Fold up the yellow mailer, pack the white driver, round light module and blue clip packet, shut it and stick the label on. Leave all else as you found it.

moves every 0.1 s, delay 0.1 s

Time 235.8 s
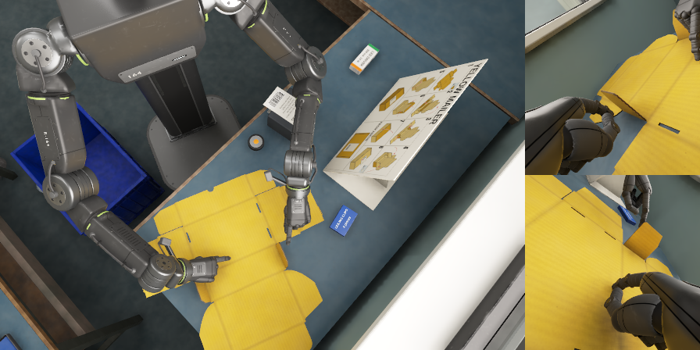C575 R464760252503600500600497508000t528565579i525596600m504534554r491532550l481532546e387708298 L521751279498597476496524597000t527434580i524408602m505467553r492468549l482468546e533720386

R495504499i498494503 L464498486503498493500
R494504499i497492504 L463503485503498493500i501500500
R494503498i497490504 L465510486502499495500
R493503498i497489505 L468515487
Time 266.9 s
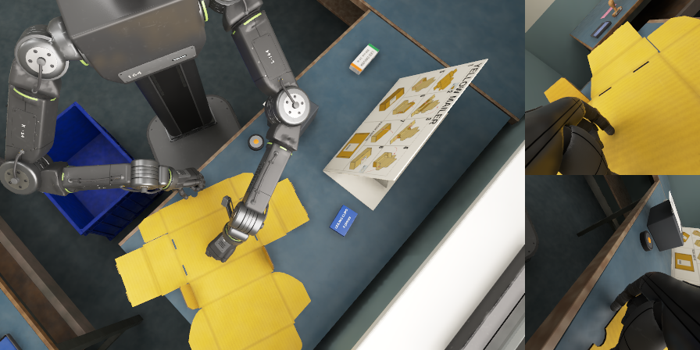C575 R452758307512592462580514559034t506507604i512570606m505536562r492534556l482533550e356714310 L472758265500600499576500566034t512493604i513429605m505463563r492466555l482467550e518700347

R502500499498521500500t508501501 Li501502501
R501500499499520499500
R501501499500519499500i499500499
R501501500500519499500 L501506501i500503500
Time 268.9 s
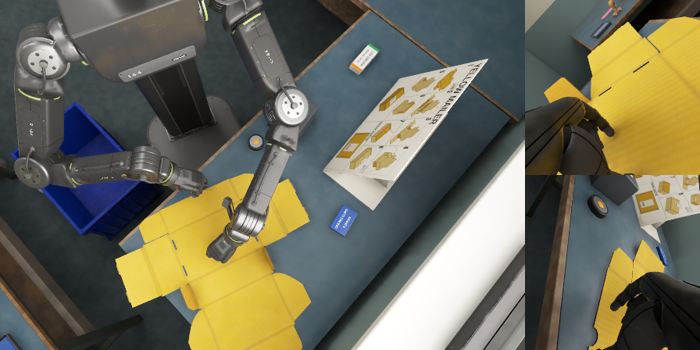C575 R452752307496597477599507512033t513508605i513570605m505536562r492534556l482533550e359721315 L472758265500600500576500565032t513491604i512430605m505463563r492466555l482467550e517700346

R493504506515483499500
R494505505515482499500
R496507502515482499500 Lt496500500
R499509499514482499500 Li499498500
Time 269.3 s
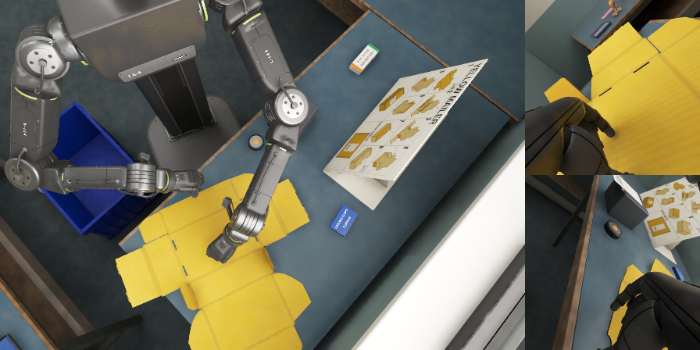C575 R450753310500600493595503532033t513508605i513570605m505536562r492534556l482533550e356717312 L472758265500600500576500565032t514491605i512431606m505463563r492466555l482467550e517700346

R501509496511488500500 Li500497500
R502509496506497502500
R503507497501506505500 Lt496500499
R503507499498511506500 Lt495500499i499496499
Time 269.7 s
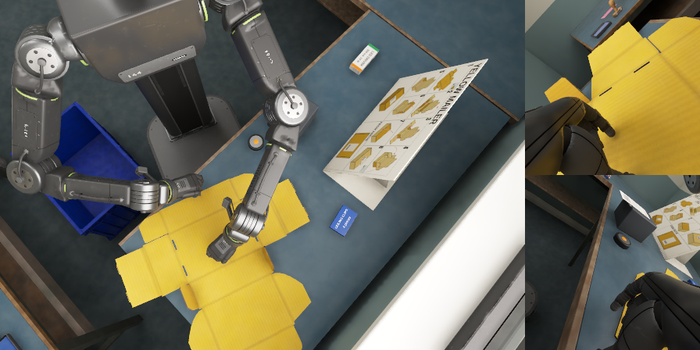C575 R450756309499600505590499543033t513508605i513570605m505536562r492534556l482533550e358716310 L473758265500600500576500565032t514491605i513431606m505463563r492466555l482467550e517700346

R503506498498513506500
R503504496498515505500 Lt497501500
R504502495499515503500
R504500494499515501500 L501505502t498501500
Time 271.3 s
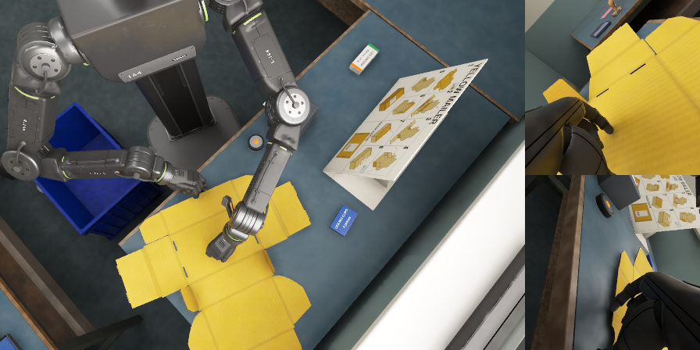C575 R451758307514593465599491515033t513508605i513569605m505536562r492534556l482533550e350720321 L472758265500600499576500566037t510494604i512426605m505463563r492466555l482467550e518700347

R500500494500484490500i496505499 Lt506499500
R500501494500480494500i501500500 Li501506500
R499501496500479498500i502497501 Lt506498500
R499501497499478501500t501500500i502497501 L501505502t506497500i502507500
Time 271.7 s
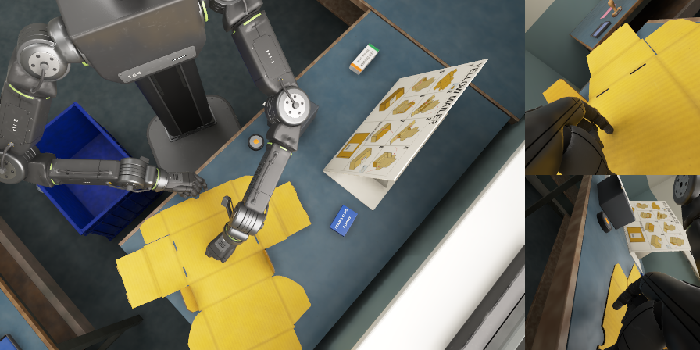C575 R452757305529590469593481533034t512508605i511573605m505536562r492534556l482533550e345713317 L472758265500600499576500565037t512494604i512426605m505463563r492466555l482467550e518700347

R498501499499479503500
R499500501498479504500 Li502508500
R499500502498481506500 Lt504496501i501508500
R501500502496485509500 L501505502i501509500
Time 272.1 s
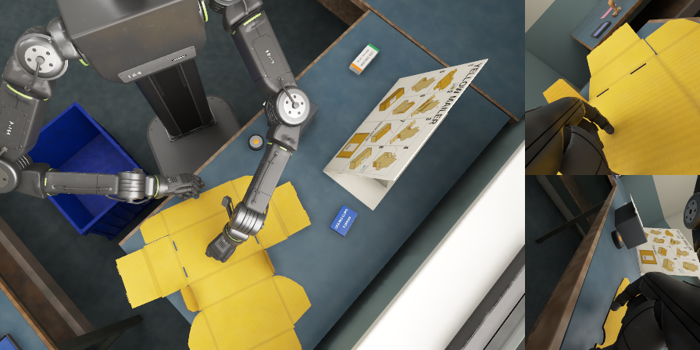C575 R451757305533591475583485554032t514509605i512571606m505536562r492534556l482533550e347705309 L472758265500600499576500565036t514494604i513427605m505463563r492466555l482467550e518700347

R502500503494488512500 Lt503496501
R502500504492491514500t498499500 Lt502496500i500507500
R502499502492496513500 Lt502495500
R503499500493503510500 Lt501495500
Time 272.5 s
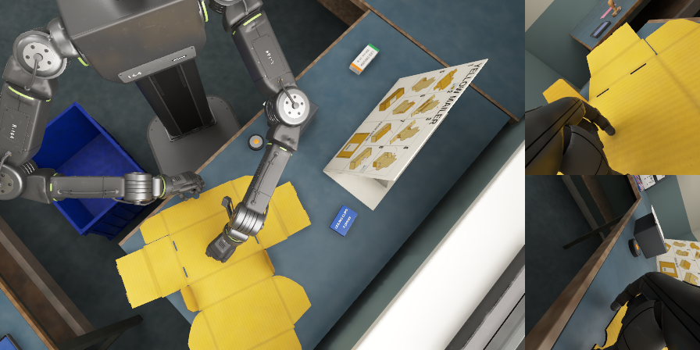C575 R451757306524593472575500566033t513508605i512571606m505536562r492534556l482533550e352704304 L472758265500600500576500565035t514494605i513430605m505463563r492466555l482467550e518700346

R503500499494509507500
R503500498495513505500 Lt501494500i500506500
R502500498496514503500
R502500499498515501500 Lt501494499i500506500
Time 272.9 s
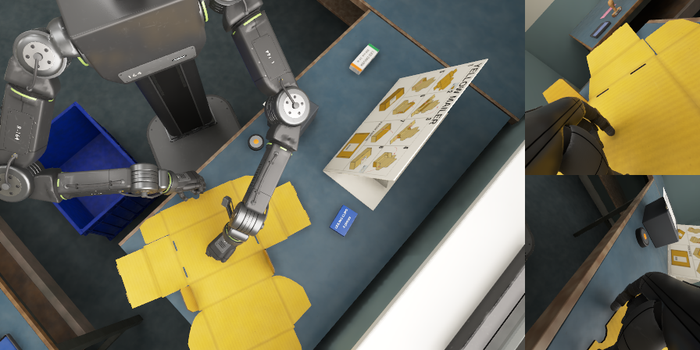C575 R452757305513593464581511558034t512508605i512571606m505536562r492534556l482533550e355705303 L472758265500600500576500565034t514493605i513430605m505463563r492466555l482467550e518700347

R502500499500515498500 Lt500494499
R502500499501515497500e498506505 L501505501t500494500
R501499500501516497500
R500498501502518498500 Lt499497500
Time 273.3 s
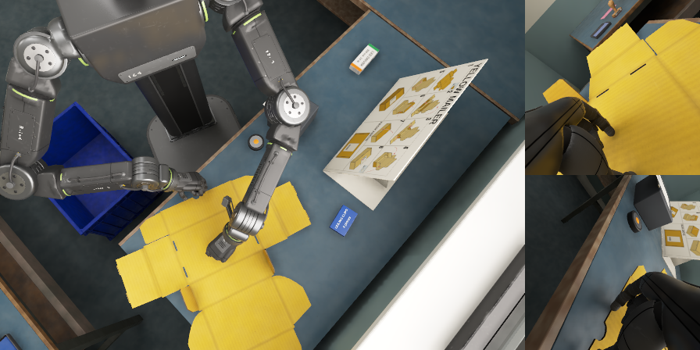C575 R452757305508592463590510543034t512508605i512571606m505536562r492534556l482533550e356708305 L472758265500600499576500565031t514490604i513430605m505463563r492466555l482467550e518700347

R500497503502519499500 L502505501t499498500i500505500
R500497505503520499500 Lt498498500
R501496505503519500500 Li500504500
R501494505504519500500 L502505500i499504501
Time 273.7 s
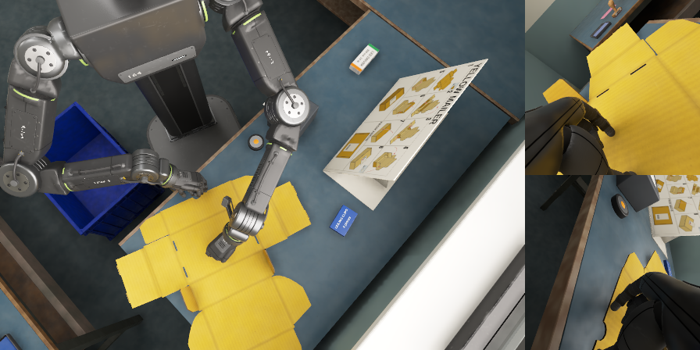C575 R452757305501593464597507522034t512508605i512571606m505536562r492534556l482533550e356711308 L472758265500600500576500565031t514490604i513431605m505463563r492466555l482467550e518700346

R502490501505515501500 L503505499t497499501i499503501
R503486497506510501500 Lt497499500
R504486495506504501500 L504506499t498501500
R503491495 Li499501500
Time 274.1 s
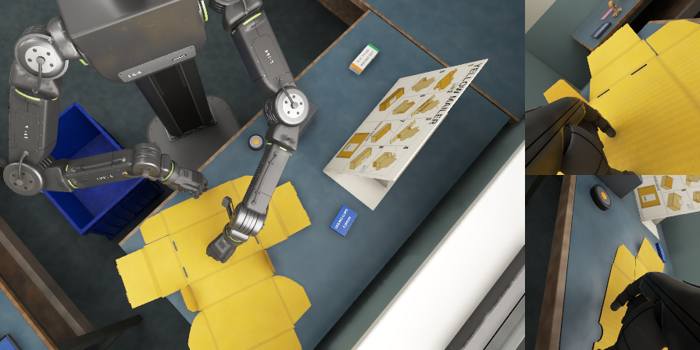C575 R452753306495595470600507506034t512508605i512571606m505536562r492534556l482533550e358714309 L472758265500600500576501565029t513489605i513432606m505463563r492466555l482467550e517700346

Lt498502500
R501499499501500500500 Li499500500
Lt498502500i499499499
Lt498503500
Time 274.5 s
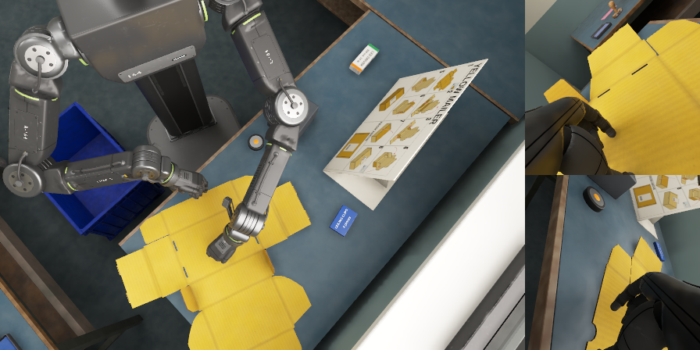C575 R452752305495596473600507506034t512508605i512571606m505536562r492534556l482533550e358713307 L472758265499600499576501565030t513490605i513432606m505463563r492466555l482467550e517700346

R500500501501499500500 Li498498499
R498501503504494500500 Lt497504500
R496502506509489500500 Li499498500
R495502507513485500500 Lt497505500i499497500
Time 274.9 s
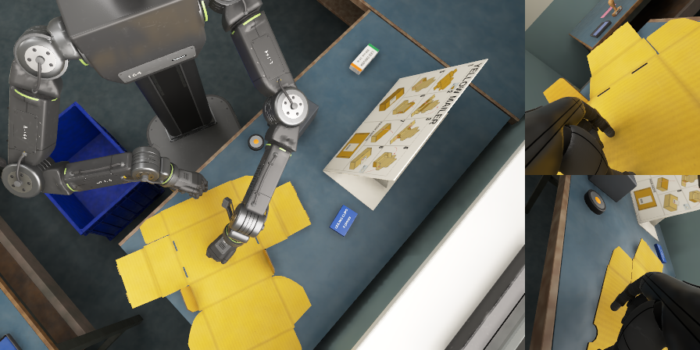C575 R452752306495597476599507509034t512508605i512571606m505536562r492534556l482533550e358713307 L473758264500600500576500565030t513490605i512431605m505463563r492466555l482467550e517700346

R496503508514483500500
R496504506514483500500
R497507505515482499500 Lt496506500i499496501
R499508500515483499500 Li500496501
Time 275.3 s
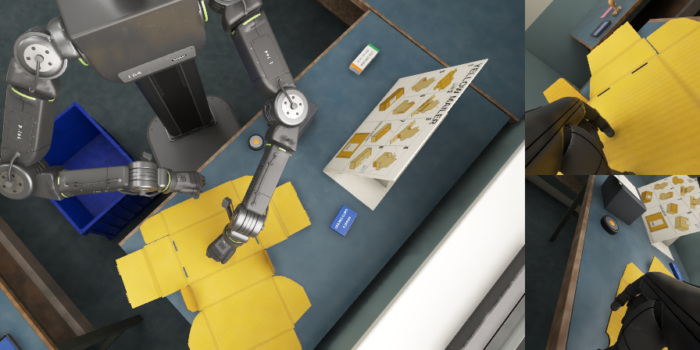C575 R451753309499600490596504529034t512508605i512571606m505536562r492534556l482533550e356709305 L473758264500600500576500565030t513490605i512431605m505463563r492466555l482467550e517700346

R501510497514484499500 Lt496507500
R503511495510488499500 Li500496500
R503511495506491498500 Lt500502499
R502508495503491498500 Li499496500
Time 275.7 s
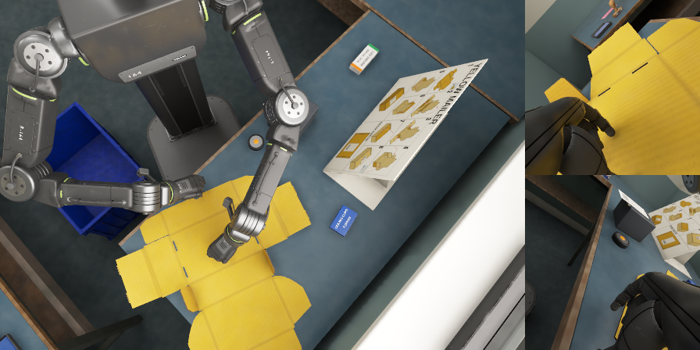C575 R451757308501600505589497546034t512508605i512571606m505536562r492534556l482533550e358708304 L473758264500600499576501565035t510495605i513431606m505463563r492466555l482467550e517700346

R503505494502488498500 Lt500500499i499495500
R504502494501484498500 L500505502t501498500
R504501494500483498500 L500505502t502497501e500498499
R502500496495488495500 L499505503t502497501
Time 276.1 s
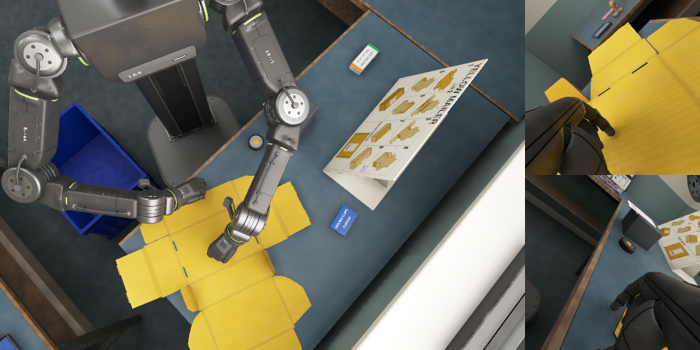C575 R452758306502600508581494558034t513508605i512571606m505536562r492534556l482533550e361709303 L473758265499600499576501565036t510495604i513430605m505463563r492466555l482467550e517700346

R500501498490494491500 L499505503t503497501
R499501500486497488500 L499505504t503497501
R499501500484497486500 Lt504497500i500496500
R499501501483497487500t492500500 L498505503t505497500
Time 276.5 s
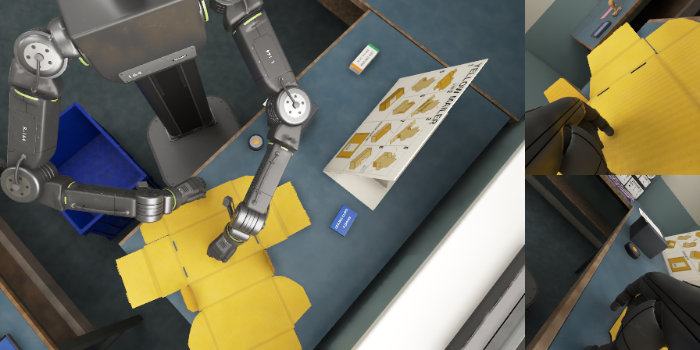C575 R452758306511599497575493565033t518508605i512571606m505536562r492534556l482533550e361709303 L473758265500600499576500565035t509493605i511429605m505463563r492466555l482467550e518700346

R499501501483498489500t490500500 L498505503t506497500i501497500
R500501501482499493500t488499499 Li502498500
R501501501483500497500t486499499 Lt505497500
R502500500484502502500t485498499
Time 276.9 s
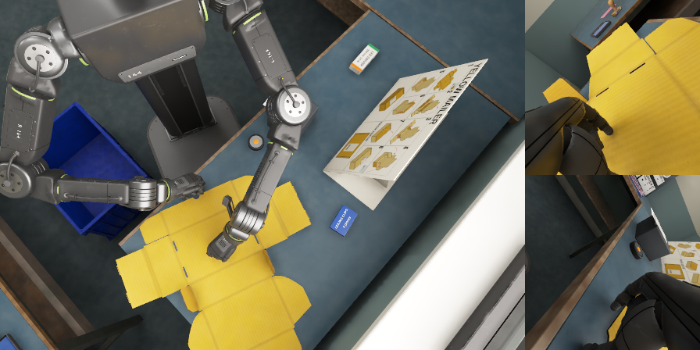C575 R452758306522595478574499568031t519510605i512571606m505536562r492534556l482533550e355709306 L473758266500600499576500565034t511492604i511427605m505463563r492466555l482467550e518700346

R503498500487504506500t486498499 Lt504498500i502501500
R504497498489509508500t487497499
R504498498491514507500t501499500 Lt503499501i502503501
R504499497494519504500t507500501
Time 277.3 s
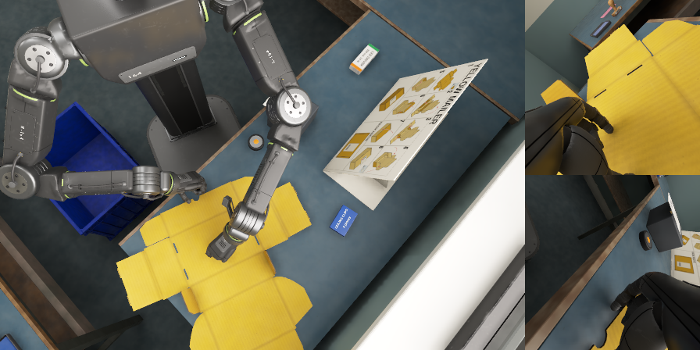C575 R453758305513592463577514562033t504508604i512571606m505536562r492534556l482533550e356710306 L473758265500600500576500565034t514491604i513426605m505463563r492466555l482467550e518699346

R503500497496522501500 Lt502499501i501504501
R502500499498522500500i501500499 Li501505500
R501500501499521499500t502500500
R501501501500520499500 L500506502t502500500i501505500
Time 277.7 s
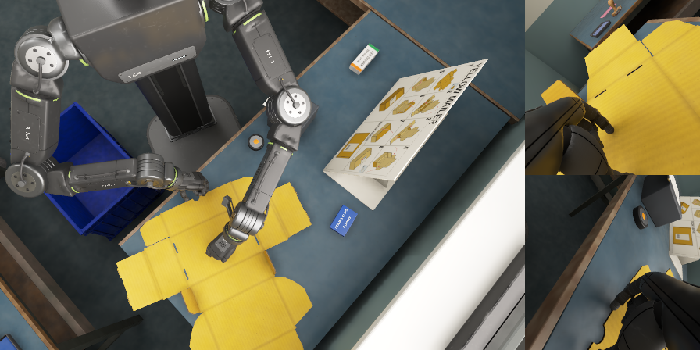C575 R453757304502591458589518542033t512508605i514571605m505536562r492534556l482533550e359714308 L473758265501600500576500565034t513491605i513427605m505463563r492466555l482467550e518699346

R501500502500520499500i499499500 Li501505500
R500499502502521498500 L501506501t502500500
R500497502504522496500i498499501 Li500505500
R500494500506519494500 L502505500
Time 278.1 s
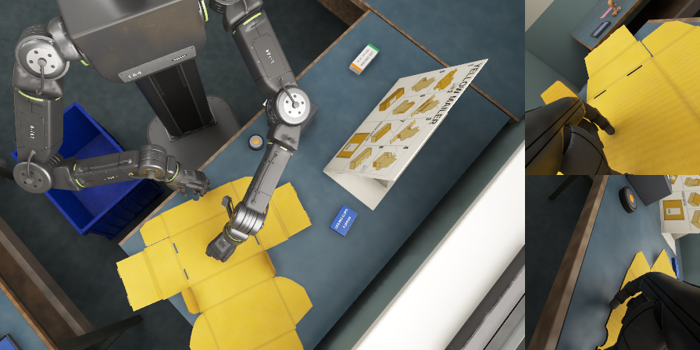C575 R453757305494591460597516520034t512508604i515571605m505536562r492534556l482533550e360718311 L472758265500600500576500565034t513492605i513428605m505463563r492466555l482467550e518699346

R501490498508515493500 L502505499
R502487496509509495500i498500500e498495496 Lt500499500i500504500
R503485494509505498500 L502505499t499499500
R503488494506502500500 Li499503500
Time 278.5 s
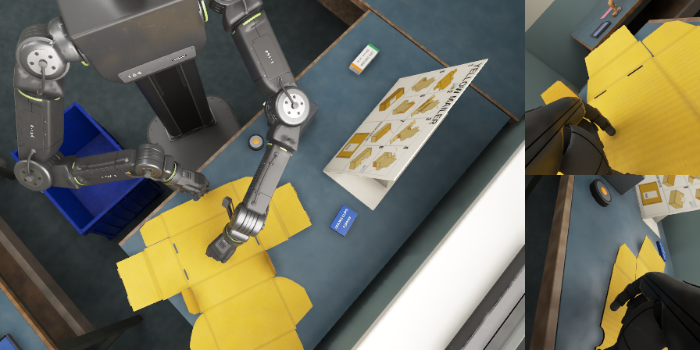C575 R453754305494595469600508505033t512508604i513570606m505536562r492534556l482533550e359720313 L472758265500600500576500565034t515493605i514430605m505463563r492466555l482467550e518699346

R502493497
Lt497497499i498502500
Li498501500
Lt496497499
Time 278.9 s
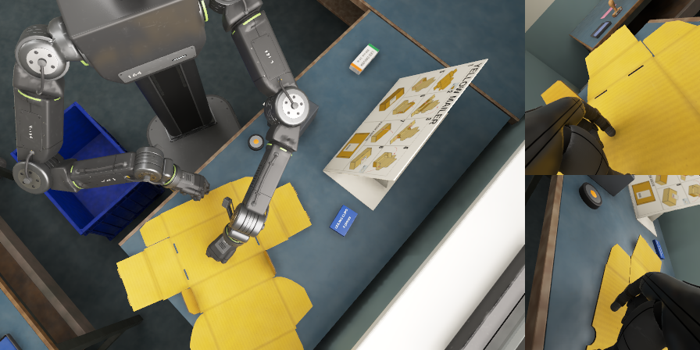C575 R454752304494596473600508505033t513508604i512570606m505536562r492534556l482533550e360718311 L472758265500600500576500565033t514493604i513431605m505463563r492466555l482467550e517699346

Lt497498500
R499501502503496500500 Li499500501
R496502504507491500500 L502505500
R494502506511486499500 Li499499501
R493502506514483499500i501500500 Lt499500501
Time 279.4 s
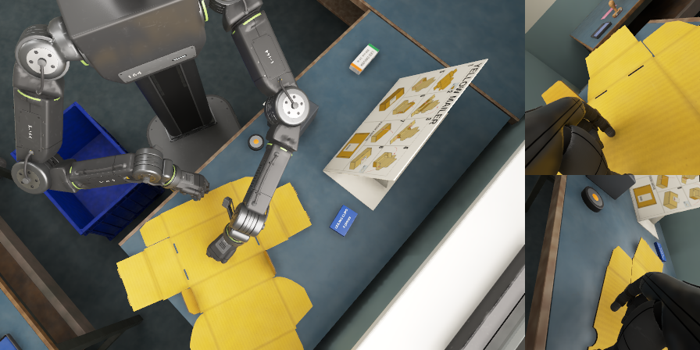C575 R453752305495597476599508509033t513508604i512570606m505536562r492534556l482533550e360717311 L473758265500600499576501565031t512491604i513431606m505463563r492466555l482467550e517700346

R493504506515482499500 Li498498500
R494505504515482499500 Lt500501501i498497500
R495508502515482499500 Lt501502500i498497499
R498509498515482499500 Li499496499
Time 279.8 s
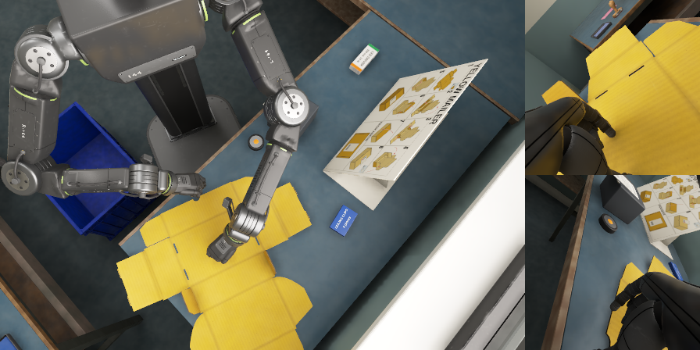C575 R451753307499600491595504530033t513508604i513570606m505536562r492534556l482533550e357713308 L473758264500600499576501565030t511490605i513432606m505463563r492466555l482467550e517700346

R501509496512487500500
R502508497506497502500
R503507498501506504500 Lt500502500i499496500
R502507499498511506500 Lt500503500
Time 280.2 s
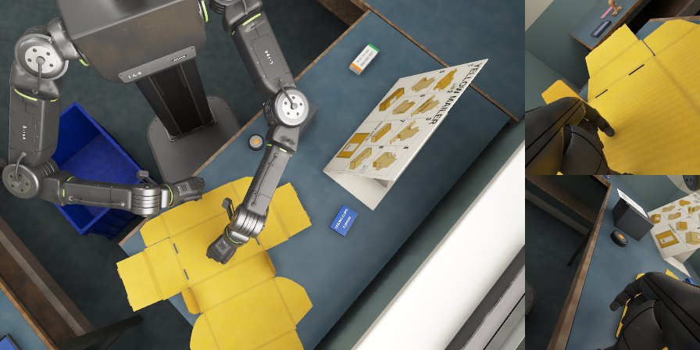C575 R451756307500600505590498544033t513508604i513570606m505536562r492534556l482533550e359712307 L473758264500600500576500565031t512491605i512431605m505463563r492466555l482467550e517699345

R503506498497513506500
R504503496498514505500 Li500496500
R505501495498516503500 L501505502t501504500
R504500494499517501500 L501505503
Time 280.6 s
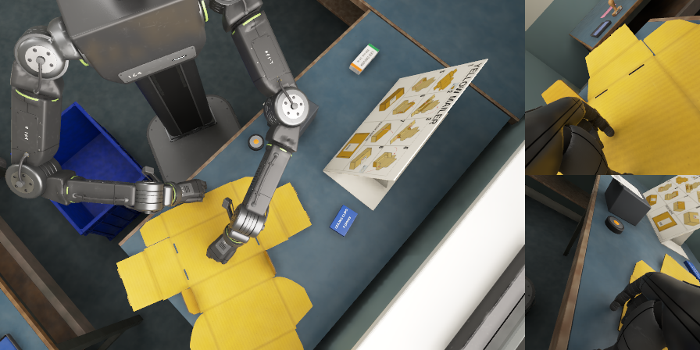C575 R451758306494600503595505531033t513508604i513570606m505536562r492534556l482533550e360713307 L473758264500600500576500565031t512491604i512430605m505463563r492466555l482467550e517699346

R503501495496515500500 L500505504
R502501498490510498500i499501500 L500505505t501505500i500496500
R501501500483505498500 Li500496501
R501501500479503497500 L500505504t502506500i501497501
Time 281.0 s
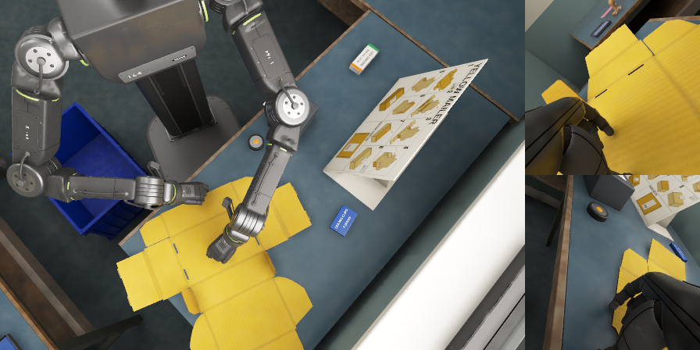C575 R453758304494600501599506515032t513508604i515569606m505536562r492534556l482533550e359715308 L473758265500600500576500565032t511490604i512428605m505463563r492466555l482467550e518699346

R501502500479503496500 L500505503i501499501
R500502500480503495500i497503499 L499505503t502502500
R499501500482502492500i496504499 Li502503500
R499500499485500489500 Lt502500501i502504500
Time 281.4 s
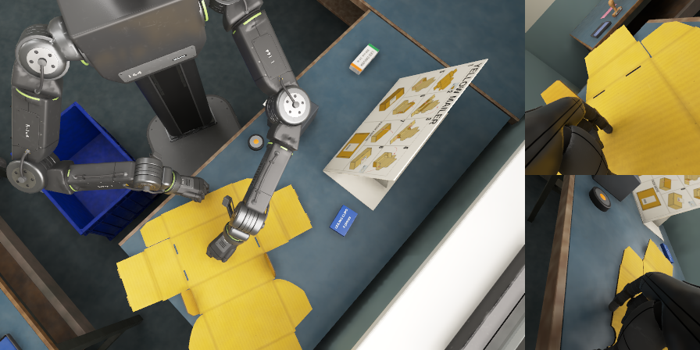C575 R453758304498598478599504510032t513508604i515568605m505536562r492534556l482533550e357717312 L473758265500600499576500566039t512495604i511424606m505463563r492466555l482467550e518700346

R498498499489498487500i495504500 Lt502499501i503505500
R498498498494497486500 Lt502498501i502506501
R498498497498493487500i495504500 Lt503497500i502506500
R499499495500488488500i496504499 Lt503496500i502507500
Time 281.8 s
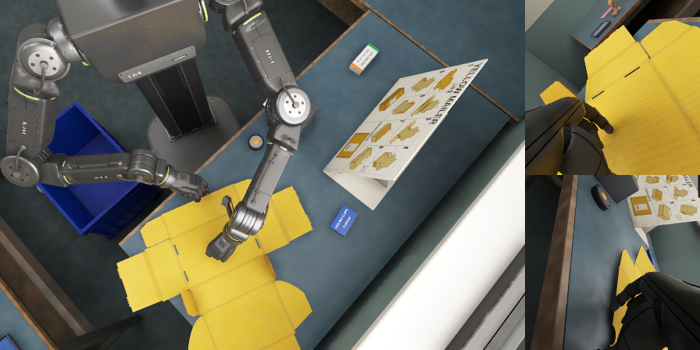C575 R453758304511593465599493512033t513508604i513569605m505536562r492534556l482533550e351717316 L472758265500600500576500566039t512496605i512426605m505463563r492466555l482467550e518700346

R500500493500484490500
R500501494500480494500i500501500 Lt503495500i501508500
R499501496499479498500i502498500 Lt503494500
R499501498499477501500 Lt503493500i501509500
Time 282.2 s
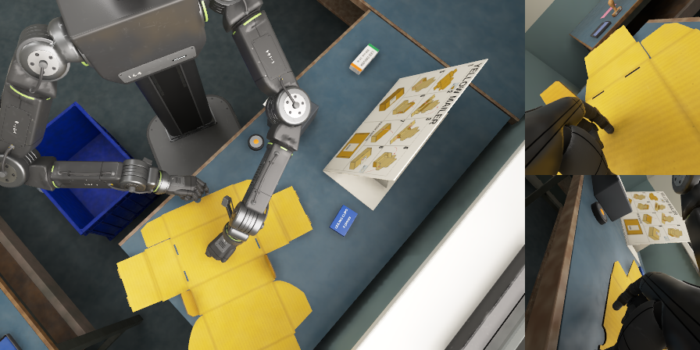C575 R453757303527591468594481528034t512508604i510573605m505536562r492534556l482533550e347711313 L472758265500600499576500565039t512496604i513426605m505463563r492466555l482467550e518700346

R498500500498477503500i502498500 L501505502t503492500
R498500501498477504500
R499500502497479506500e513480480 Lt503492500i501509500
R500500503496484509500 L501505501t502492500
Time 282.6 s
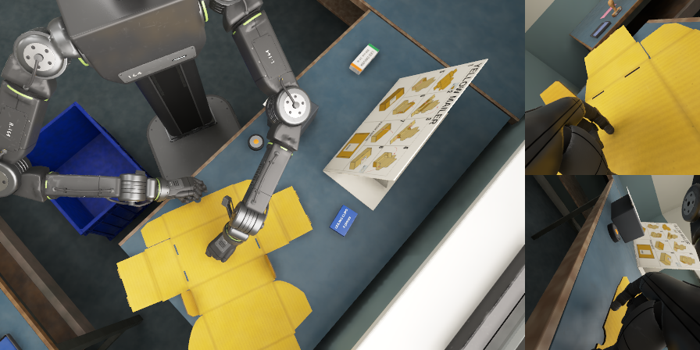C575 R453757303533591474584485551032t513509604i512571605m505536562r492534556l482533550e348702305 L472758265500600500576500565037t513495604i513427605m505463563r492466555l482467550e518700346

R502499503494488512500t499498500 Li500510501
R502499503492491514500 Lt501492501
R502499502492496513500t500499500 Lt501493500
R503499500493503510500t500501500 Lt500496500
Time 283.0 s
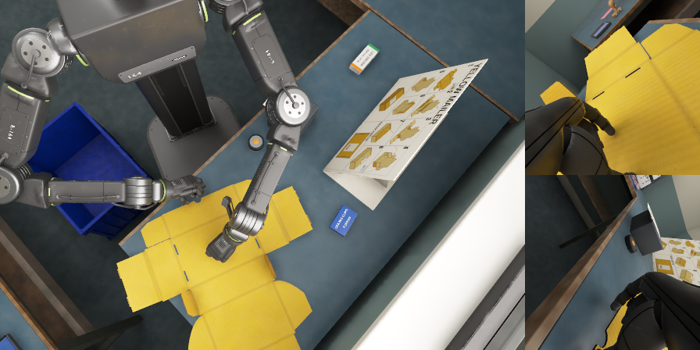C575 R452757303526593473576498565033t513508604i513571605m505536562r492534556l482533550e354698300 L472758265500600499576501565031t514490604i513430606m505463563r492466555l482467550e518700346

R503500499495510507500t500501500
R503500498495513505500 Lt499498500i500508499
R502500498496514503500 Lt499499500
R503499498498515501500
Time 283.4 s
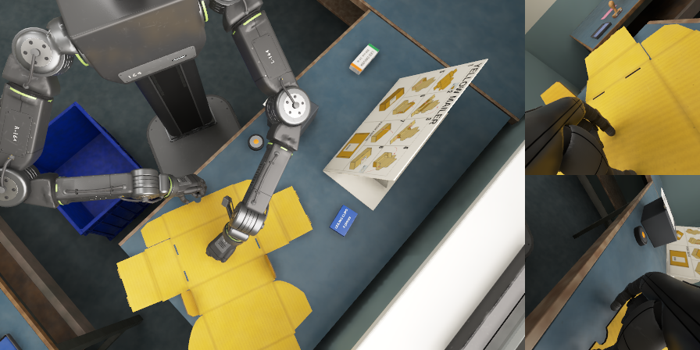C575 R453757303514593465580510559033t513508604i513571605m505536562r492534556l482533550e357700299 L472758265500600499576501565030t514489605i513430606m505463563r492466555l482467550e518700346

R502499499500515498500 Lt498500500i500505500
R502500499501515497500 Lt498501500i500504500
R501499500501516497500 Li500503500
R501499502502518498500 Lt497502500
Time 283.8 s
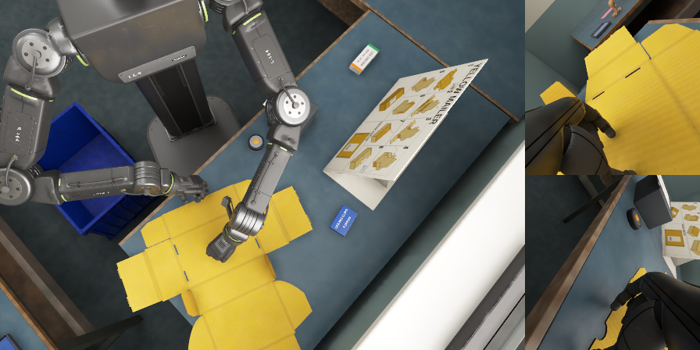C575 R453757302508592463589510544033t513508604i513571605m505536562r492534556l482533550e357703301 L472758265500600500576500565028t514489605i513433605m505463563r492466555l482467550e518700346

R501498504502519499500 Li500502500
R501497505502520499500 L503505501t497503500i500501500
R500496504503519500500 Lt496504500
R501494504503519500500 L503505500i501500500
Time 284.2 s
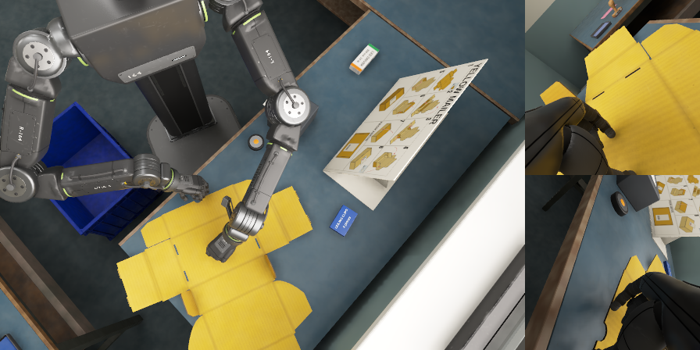C575 R453757303502593464597508525033t513508604i513571605m505536562r492534556l482533550e357707303 L472758265500600500576500565028t514489604i512433605m505463563r492466555l482467550e518700346

R502490502505515501500 L503505499t496505500i500499500
R504486497507510501500 Lt496505500i500498500
R503486495507504501500 L504505499t496505500
Li499497501
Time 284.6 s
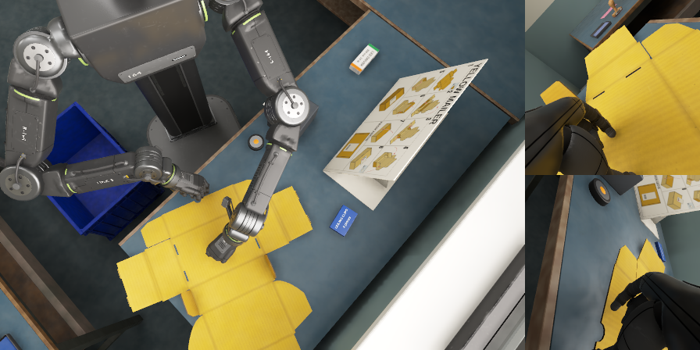C575 R453754304495595469600507507033t513508604i513571605m505536562r492534556l482533550e359709304 L472758265500600500576500565030t514490605i513433605m505463563r492466555l482467550e517700346

R501496498 Lt495505500i499496501
hold
R501500500 L502506501t500500499i498495500
Lt503498500
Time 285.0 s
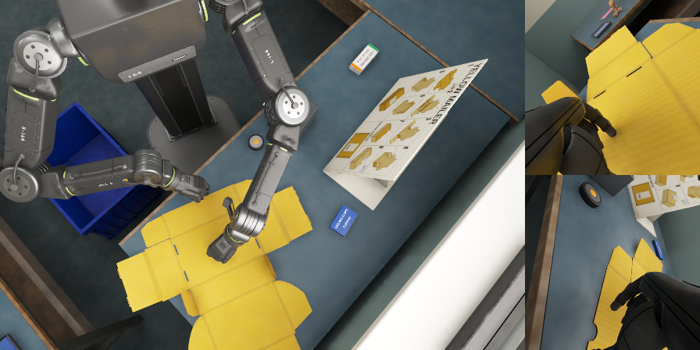C575 R454752303495596473600507506033t513508604i513571605m505536562r492534556l482533550e359708303 L473758265499600499576501565035t509495605i514432606m505463563r492466555l482467550e517700346

Lt503497500i497495499
hold
R499501501503497500500 Lt503497500i497495499
R497501504507492500500 Li498496500
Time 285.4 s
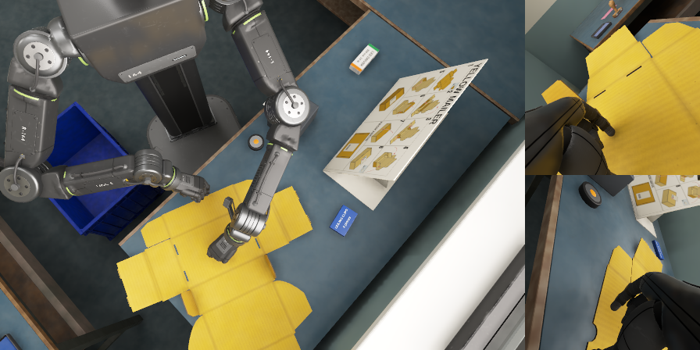C575 R454752303495596473600507506033t513508604i513571605m505536562r492534556l482533550e359708303 L473758265500600499576501565035t511494604i512429605m505463563r492466555l482467550e517700346

R496502506511487500500
R495502507513484500500 Lt503496500
R495504507515483499500 Li499497500
R496506505515483499500e499488493 Lt503496501
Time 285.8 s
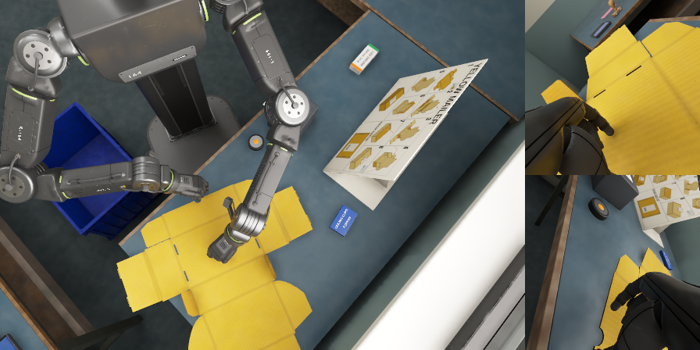C575 R453752305497598482598506519033t513508604i513571605m505536562r492534556l482533550e358705302 L473758265500600499576500565035t512493604i512429605m505463563r492466555l482467550e517700346

R498508501515484499500
R500509497515484499500 Lt503496501
R501509495512486499500
R502511495508490498500 Lt503495500i500498500
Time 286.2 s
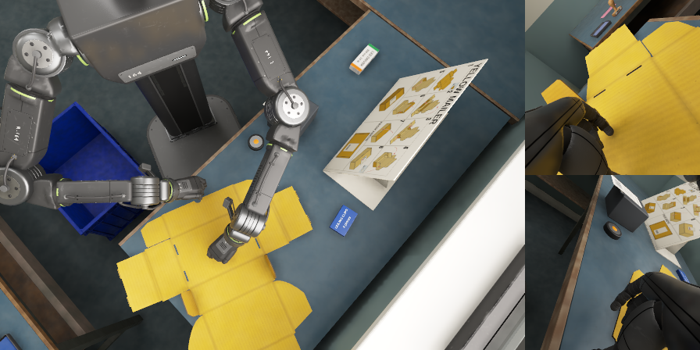C575 R452755306500600499592500538033t513508604i513571605m505536562r492534556l482533550e358702300 L473758264500600500576500565035t512493605i512428605m505463563r492466555l482467550e517699346

R502510495504492498500
R503507495503490498500
R503503494501485498500 Lt502495500i500499501
R504501493501481499500 L499505502
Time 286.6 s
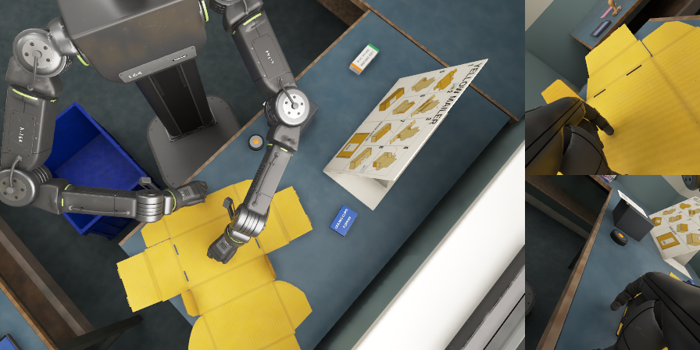C575 R452758304502600507587495549033t513508604i513571605m505536562r492534556l482533550e361704300 L473758264500600500576500565035t513493605i512428605m505463563r492466555l482467550e517699346

R503500494497482497500 L499505503t502494500
R502500497492489493500 L499506504i501499500
R500500499487495489500t497500500 L498506504i501500500
R499501500485497486500t493500500 L498506504t502497500
